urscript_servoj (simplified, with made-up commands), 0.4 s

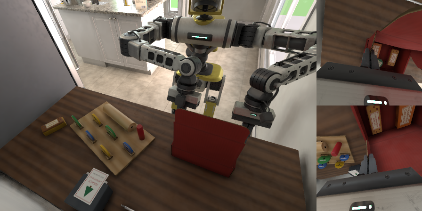R joints 98 7 -92 83 -102 87 84, 505 24 1014, 33 -5 -94, 14 99 0, 2. L joints 111 53 -110 102 87 -71 48, 518 252 1014, 34 -1 -94, -3 -100 0, 2. Torso joints 416. Base. Camera 914 131 1519, -64 -30 -71, -37 93 -6
right: servoj([1.7094, 0.1299, -1.6142, 1.4539, -1.7742, 1.5243, 1.4695])
right: rq_move(250)
left: servoj([1.9353, 0.9217, -1.9163, 1.7775, 1.5167, -1.2382, 0.8293])
left: rq_move(250)
set_torso([0.416])
set_base([0.000, 0.000, 0.0000])

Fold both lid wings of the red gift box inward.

right: servoj([1.6805, 0.3107, -1.5832, 1.5879, -1.7454, 1.3857, 0.9531])
right: rq_move(171)
left: servoj([1.9073, 0.9823, -1.8876, 1.7372, 1.5961, -1.1969, 0.4770])
left: rq_move(255)
set_torso([0.418])
set_base([0.000, 0.000, 0.0004])
